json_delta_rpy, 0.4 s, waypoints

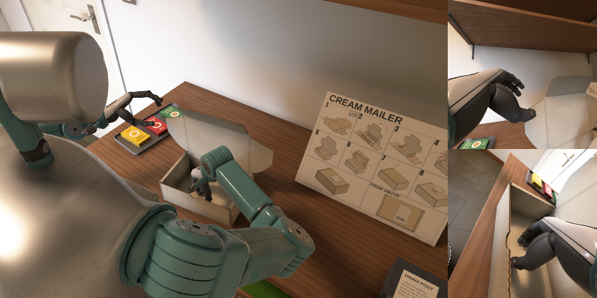R 426 2 21, -7 -11 -99, 52 85 -13, 36, tips 15 22 124, 21 72 126, 4 72 125. L 477 195 236, 44 -79 -43, -75 -5 -66, 52, tips 16 -18 124, 21 -91 125, 3 -79 125. Base. Camera -127 -419 847, 63 39 -68, 50 -86 -3

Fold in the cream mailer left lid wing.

{"right": {"position": {"x": -3.0, "y": -7.2, "z": -14.3}, "rotation": {"roll": -2.2, "pitch": 1.0, "yaw": -0.1}, "grip": 0.39, "thumb": {"thumb_x": -0.1, "thumb_y": 0.2, "thumb_z": 0.0}, "index": {"index_x": 0.0, "index_y": 3.3, "index_z": 0.6}, "middle": {"middle_x": 0.0, "middle_y": 0.5, "middle_z": 0.2}}, "left": {"position": {"x": 50.4, "y": 26.5, "z": -42.5}, "rotation": {"roll": 1.5, "pitch": 22.8, "yaw": 6.7}, "thumb": {"thumb_x": -0.8, "thumb_y": 3.3, "thumb_z": -0.2}, "index": {"index_x": 0.0, "index_y": 5.9, "index_z": 0.0}, "middle": {"middle_x": 0.1, "middle_y": -1.0, "middle_z": -0.1}}, "base": {"forward": -0.1, "left": 0.1, "turn_left": 0.0}}
